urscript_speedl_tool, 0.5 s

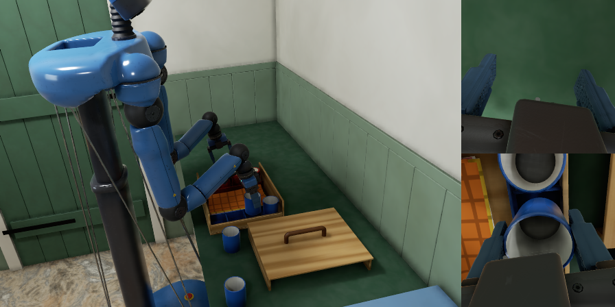R 28 852 1317, 20 98 6, 29 0 -96, 66. L -105 880 1768, 21 98 5, -96 21 -20, 90. Base. Camera 955, -3 44 90, 100 8 0

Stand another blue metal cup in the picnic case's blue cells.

speedl(in_tool([-0.003, 0.000, 0.023, 0.00, 0.00, 0.00]), a=5) # right
rq_move(88) # right
speedl(in_tool([0.000, 0.000, 0.000, 0.00, 0.00, 0.00]), a=5) # left
rq_move(12) # left
set_base([0.000, 0.000, 0.000])
